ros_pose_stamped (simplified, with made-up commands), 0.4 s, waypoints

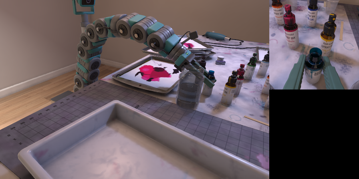R 773 -82 910, 85 4 -53, 4 -100 0, 31. Camera 854 -719 1178, -46 76 -46, 85 53 2
pose: {position: {x: 0.7734, y: -0.0821, z: 0.9096}, orientation: {x: -0.874, y: -0.019, z: -0.485, w: 0.010}}
gripper: {position: 0.0306}

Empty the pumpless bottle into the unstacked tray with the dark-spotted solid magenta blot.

pose: {position: {x: 0.7717, y: -0.0825, z: 0.9208}, orientation: {x: -0.874, y: -0.019, z: -0.485, w: 0.010}}
gripper: {position: 0.0257}
